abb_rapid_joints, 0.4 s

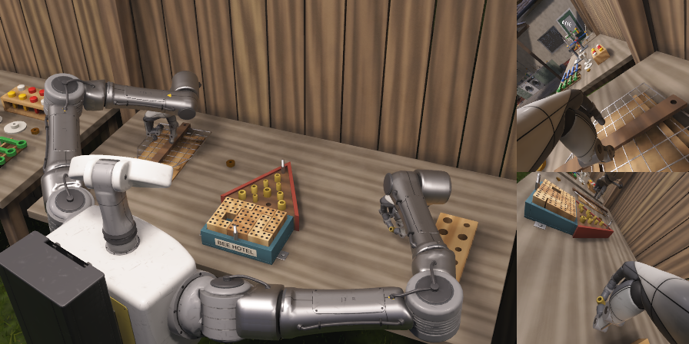R joints 68 77 -58 105 107 -60 -28, 649 -309 65, 6 -6 -100, 40 91 -3, 0, tips 18 40 122, 19 64 123, 7 48 68, -11 47 60. L joints 94 74 -97 101 86 -106 151, 615 483 70, 0 0 -100, 33 -94 0, 25, tips 14 -22 134, 17 -79 136, 6 -47 80, -11 -44 71. Torso joints 580. Base. Camera -511 -834 1188, 62 51 -60, 61 -79 -4
T_ROB_R: MoveAbsJ [68.1,76.9,-57.5,104.5,106.9,-59.9,-27.5], vmax, fine, tool0;
T_ROB_R: g_MoveTo 0.1;
T_ROB_R: Set_thumb [17.9,39.7,122.2];
T_ROB_R: Set_index [19.0,63.7,123.5];
T_ROB_R: Set_middle [7.3,48.4,67.6];
T_ROB_R: Set_ring [-10.7,47.0,60.3];
T_ROB_L: MoveAbsJ [93.8,74.3,-97.2,101.0,86.0,-106.5,150.6], vmax, fine, tool0;
T_ROB_L: g_MoveTo 25.2;
T_ROB_L: Set_thumb [13.8,-21.6,134.0];
T_ROB_L: Set_index [16.7,-79.4,135.7];
T_ROB_L: Set_middle [6.2,-46.6,80.0];
T_ROB_L: Set_ring [-10.7,-43.8,71.4];
Set_torso [579.9];
Set_base [0.0,0.0,0.0];

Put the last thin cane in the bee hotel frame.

T_ROB_R: MoveAbsJ [71.4,70.5,-56.7,91.0,121.0,-73.8,-27.7], vmax, fine, tool0;
T_ROB_R: g_MoveTo 0.0;
T_ROB_R: Set_thumb [17.9,47.2,119.3];
T_ROB_R: Set_index [19.8,56.2,120.5];
T_ROB_R: Set_middle [7.3,48.4,68.0];
T_ROB_R: Set_ring [-10.7,46.3,60.6];
T_ROB_L: g_MoveTo 25.5;
T_ROB_L: Set_thumb [13.7,-22.0,134.7];
T_ROB_L: Set_index [16.5,-79.6,135.7];
T_ROB_L: Set_middle [6.1,-46.6,80.1];
T_ROB_L: Set_ring [-10.7,-43.9,71.4];
